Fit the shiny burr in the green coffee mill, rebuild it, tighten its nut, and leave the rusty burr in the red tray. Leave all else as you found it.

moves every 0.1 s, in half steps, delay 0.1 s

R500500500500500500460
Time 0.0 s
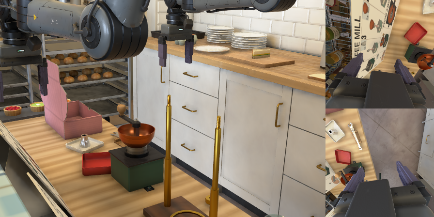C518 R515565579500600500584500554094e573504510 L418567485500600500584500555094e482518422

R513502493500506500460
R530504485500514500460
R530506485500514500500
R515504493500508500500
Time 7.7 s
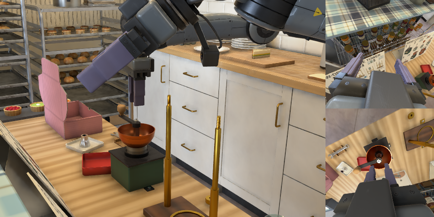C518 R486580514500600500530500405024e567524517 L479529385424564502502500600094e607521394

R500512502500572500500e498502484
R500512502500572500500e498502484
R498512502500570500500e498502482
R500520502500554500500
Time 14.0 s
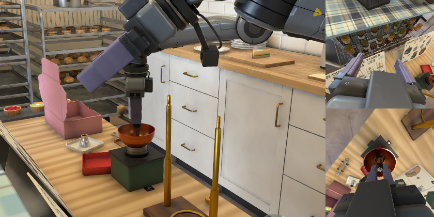C518 R486593515500600500493500400021e565524515 L479530385424564502502500600094e607521394

R502500500500610500500
R498500500500610500500
R500500500502608500500
R500500500502608500500
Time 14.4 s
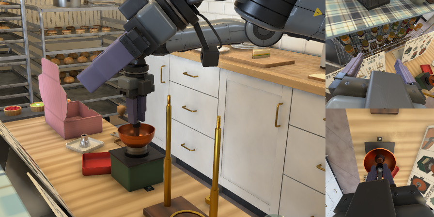C518 R486593515500600499421500438021e569524507 L479530385424564502502500600094e607521394

R500500502500608500500
R500500500500608500500
R500500500502610500500
R500498500502608500500
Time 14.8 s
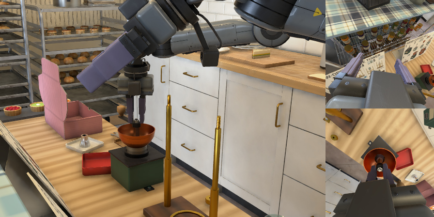C518 R486593515500600499401500517021e573524504 L479529385424564502502500600094e607521394

R500498500500608500500
R500500500500608500500
R500502500500610500500
R500500500500610500500
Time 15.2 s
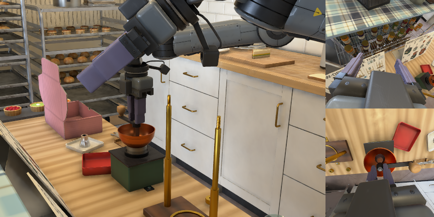C518 R486593515500600500446500584021e574524502 L479529385424564502502500600094e607521394

R500500500500608500500
R500500500500608500500
R500500500500608500500
R498500500500610498500
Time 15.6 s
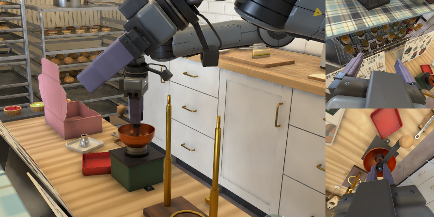C518 R486593515500600499527501596021e574524500 L479529385424564502502500600094e607521394

R500500500500610498500e473502491
R500500500500608500500
R500500498500608500500
R500500502502608498500
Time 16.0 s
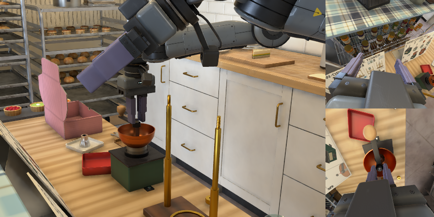C518 R486593515500600499590501544021e569524497 L479529385423564502502500600094e607522394

R500500502500608498500
R500500500500610500500e468496475
R500500498500608500500e481498486
R500500500500608498500e494500499
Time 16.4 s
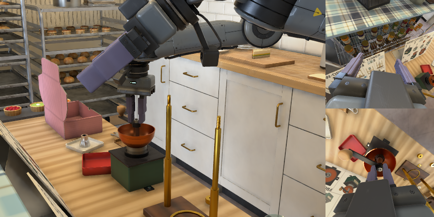C518 R486593515500600500593500463021e562524492 L479529385423564501502500600094e607522394

R500500502500608498500e498500502
R500500500500608500500e498500500
R500500498500602500500e500500498
R500500500500564500500
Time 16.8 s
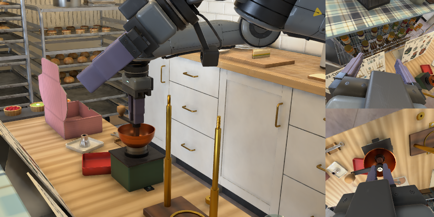C518 R486593515500600500535500406021e561524492 L479530385424564502502500600094e607522394

hold
hold
R502500500500500500479
hold
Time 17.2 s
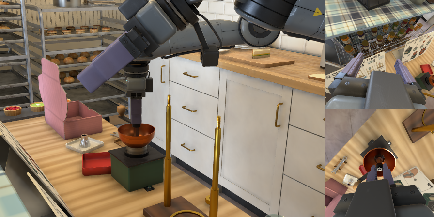C518 R486593515500600500508500400021e561523491 L479529385424564502502500600094e607521394

hold
hold
hold
hold
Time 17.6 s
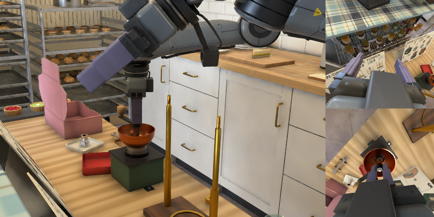C518 R486593515500600500507500400013e561523491 L479529385424564502502500600094e607521394

hold
hold
R500500500500454500500
R500500500500406500500
R500500500500390500500
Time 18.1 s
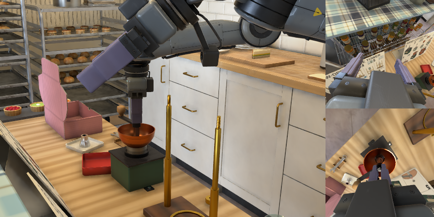C518 R486593515500600500521500402012e562524492 L479529385424564502502500600094e607521394

R500500500500390500500
R500500498502390500500
R500500498502390500500
R500500498500390500500
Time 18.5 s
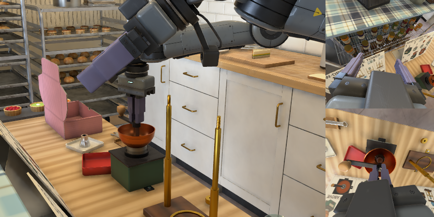C518 R486593515500600500587500450012e569524498 L479530385424564502502500600094e607521394

R500500498500388500500
R500500498500388500500
R500500498500390500500
R502500498500390500500
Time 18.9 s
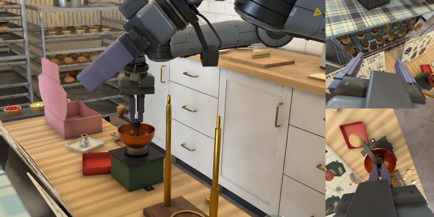C518 R486593515500600500595500531012e573524500 L479530385424564502502500600094e607521394

R502500498500390500500
R502500498500390500500
R502500498502390500500
R502500498502390500500
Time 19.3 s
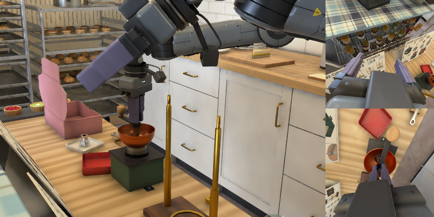C518 R486593515500600500541501591012e574524501 L479529385424564502502500600094e607521394

R502500500500390498500
R502500500500390498500
R502500500502390500500
R502500500502390500500
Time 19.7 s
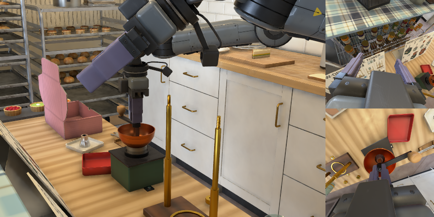C518 R486593515500600499459500591012e573524503 L478529385423564502502500600094e607521394

R502500500502390500500
R502500500500390500500e477502526
R502500500500392500500
R502500502502392500500
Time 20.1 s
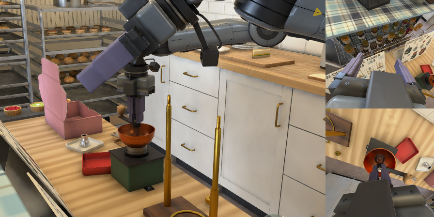C518 R486593515500600499405500530012e570524507 L479529385424564502502500600094e607521394

R500500502502390500500
R500500502502390500500e478498536
R500500502502390500500e490498521
R500500502500392500500e497498510
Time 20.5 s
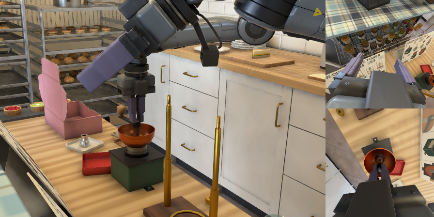C518 R486593515500600500414500449012e565524515 L479530385424564502502500600094e607522394

R500500500500392500500e499498506
R500500500500390500500e500500504
R500500500500398500510e500502502
R500500500500436500509
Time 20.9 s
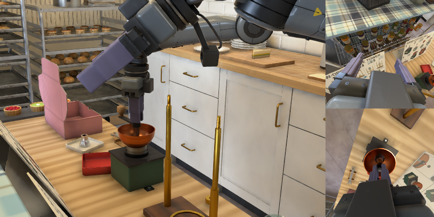C518 R486593515500600500479500402012e564524516 L479529385424564502502500600094e607521394

hold
Re504500496
hold
R500500500500500500500
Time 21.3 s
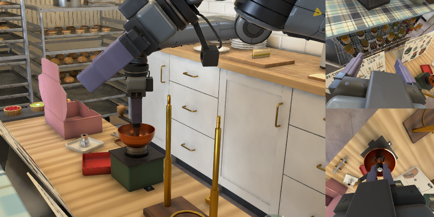C518 R486593515500600500508500400021e564524516 L479529385424564502502500600094e607521394

R498500500500508500500
R498500500500546500500
R500500500500588500500
R502500498500606500500
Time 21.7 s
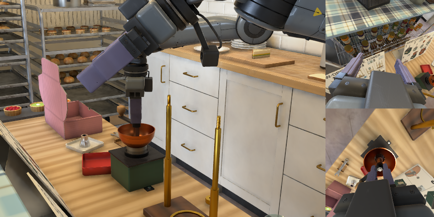C518 R486593515500600500493500400021e565524514 L479529385424564502502500600094e607521394

R500500500500610500500
R500500502502610500500
R500498500502608500500
R502500500500608500500
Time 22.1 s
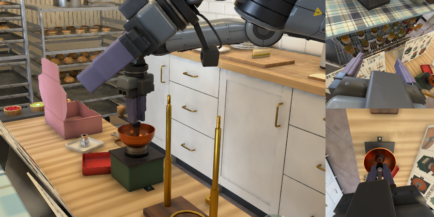C518 R486593515500600500421500438021e570524507 L479529385424564502502500600094e607521394

R500500500500608502500
R500500500502608500500
R500500500502610500500
R498500500500608500500
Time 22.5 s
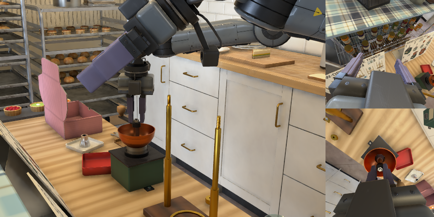C518 R486593515500600500401500517021e573524504 L479530385424564502502500600094e607521394

R500500500500608500500
R500500500500608500500
R500500500500610500500
R500500500500610500500
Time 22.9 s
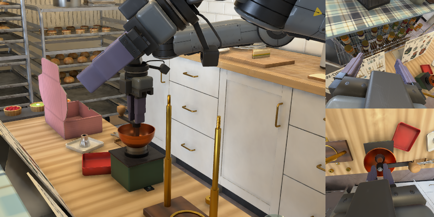C518 R486593515500600500446500584021e575524502 L479529385424564502502500600094e607521394

R500500500500608500500
R500500500500608500500
R500500500500608498500
R500500500500608498500
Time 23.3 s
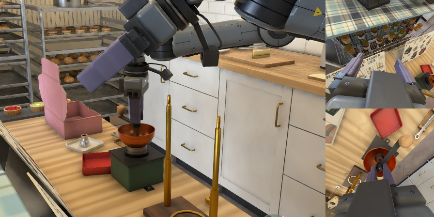C518 R486593515499600500527501596021e574524500 L479529385424564502502500600094e607521394

R500500500500608500500
R500500500500608500500e473502487
R498500500500608500500
R498500500500610498500
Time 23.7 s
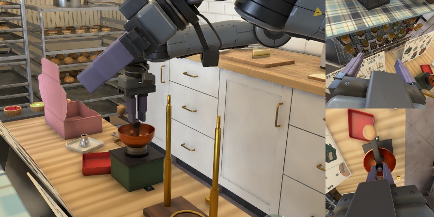C518 R486593515500600499589501545021e569524498 L479530385424564502502500600094e607521394

R502500502500610498500
R500500500502608500500
R500500498500608498500e483498488
R500500500500608498500e495500506
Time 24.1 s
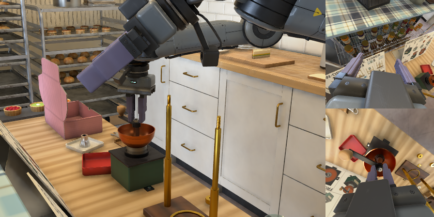C518 R486593515499600500593501463021e562524492 L479529385423564502502500600094e607522394

R502500504502608498500e500502504
R500500500500608500500e500502500
R500500500500602500500e500500500
R500500500500564500500
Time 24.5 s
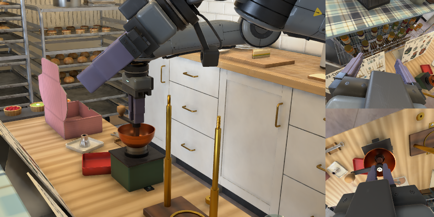C518 R486593515500600500536500407021e561524493 L479530385424564502502500600094e607521394

R498500500500522500500e500500498
hold
R502500502500500500479
hold
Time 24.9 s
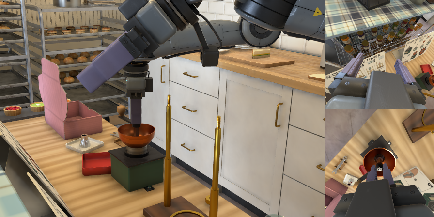C518 R486593515500600500507500400021e561524492 L479530385424564502502500600094e607521394

hold
hold
hold
hold
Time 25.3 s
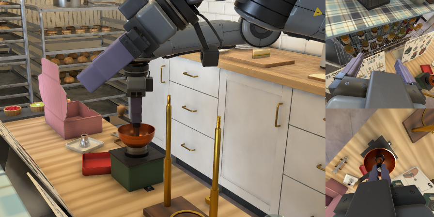C518 R486593515500600500507500400012e561524492 L479529385424564502502500600094e607521394

hold
hold
R500500500500454500500
R500500500500406500500
R500500500500390500500
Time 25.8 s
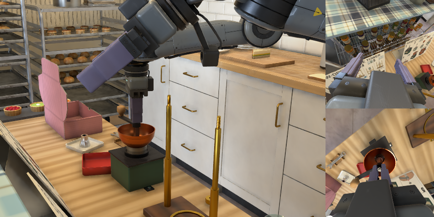C518 R486593515500600500531500405012e563524494 L479529385424564502502500600094e607521394

R500500500500390500500
R500500500500390500500
R500500500502388500500
R500500500500388500500
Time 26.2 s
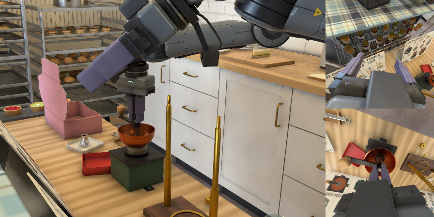C518 R486593515500600500591500459012e569524498 L479530385424564502502500600094e607521394

R500500498500390500500
R500500498500390500500
R500500498500390500500
R502500498500390500500
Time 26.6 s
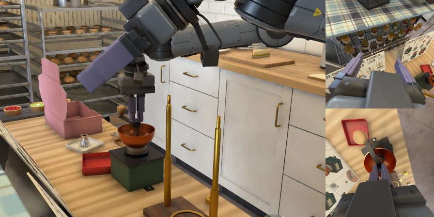C518 R486593515500600500591500541012e573524500 L479530385424564502502500600094e607521394

R502500498500390500500
R502500498500392500500
R502500500500392500500
R502500500500392500500
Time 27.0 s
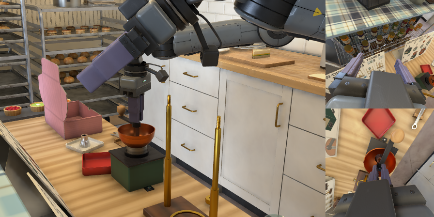C518 R486593515500600500530500595012e575524502 L479529385424564502502500600094e607521394

R502500500502392500500
R502500500502390500500
R502500500502390498500
R502500500502390498500
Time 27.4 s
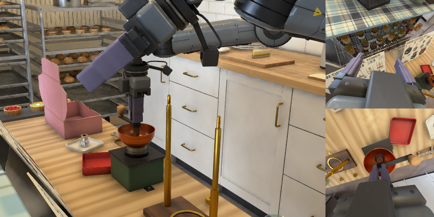C518 R486593515499600500449500586012e574524504 L479529385424564502502500600094e607521394

R502500500500392500500
R502500500500392500500
R502500500502390500500
R500500500500392500500
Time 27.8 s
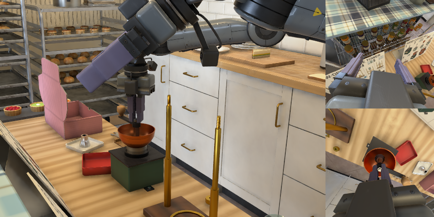C518 R486593515500600500402500520012e570524507 L478529385423564502502500600094e607521394

R500500500500392500500
R500500500502390500500e478498536
R500500500502390500500e488498523
R500500500500392500500e497500508
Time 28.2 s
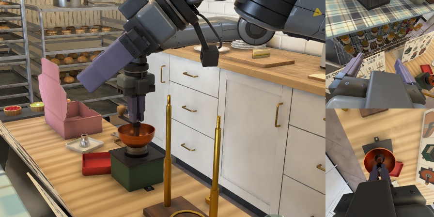C518 R486593515500600500420500440012e565524513 L479530385424564502502500600094e607521394

R500500500500392500500e500500502
R500500500500390500500e500500502
R500500500500398500510e500500500
R500500500500436500509
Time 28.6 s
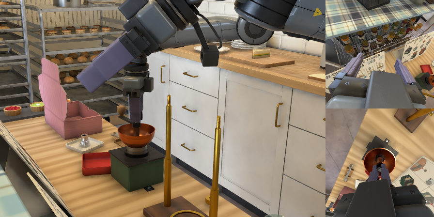C518 R486592515500600500489500401012e565524514 L479529385424564502502500600094e607521394

hold
hold
R500500500500508500500
R500500500500546500500
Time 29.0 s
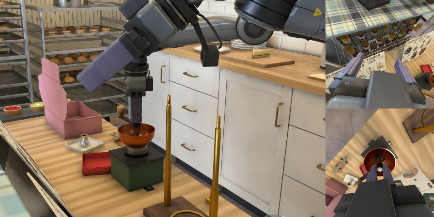C518 R486592515500600500507500400021e564524515 L479529385424564502502500600094e607521394

R500500500500588500500
R500500498500608500500
R500500500500610500500
R500500500500608502500
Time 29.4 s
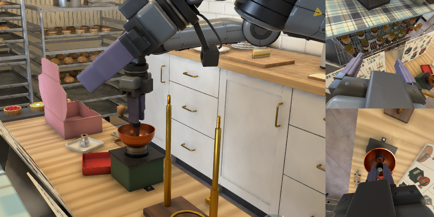C518 R486593515501600500445500417021e567524509 L479529385424564502502500600094e607521394

R500500500502610500500
R500500500502610500500
R498498500500608500500
R502500500500608500500
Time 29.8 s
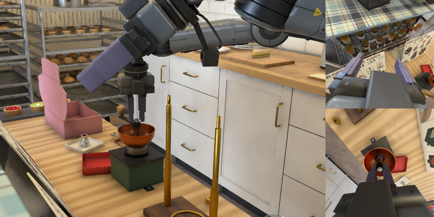C518 R486592515500600500401500486021e572524505 L479529385424564502502500600094e607521394

R500500500500608500500
R500500500500608500500
R500500500502610500500
R500500500502610500500
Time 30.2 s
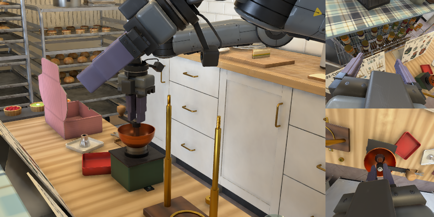C518 R486592515500600499423501564021e574524502 L479529385424564502502500600094e607521394

R500500502500608500500
R500500500500608500500
R500500500500608500500
R500500500500608500500
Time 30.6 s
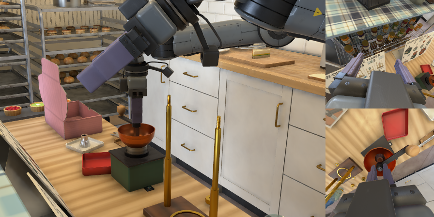C518 R486593515500600500496500600021e574524501 L479529385424564502502500600094e607521394

R500500500500608500500
R498500500500608500500e476502494
R500500500500610498500
R500498498500610498500
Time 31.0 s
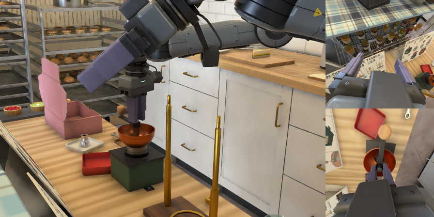C518 R486593515500600500571501570021e571524499 L479530385424564502502500600094e607522394

R502500500500608500500
R500500500500608500500
R498500500500610498500
R498500502500608498500e471498483
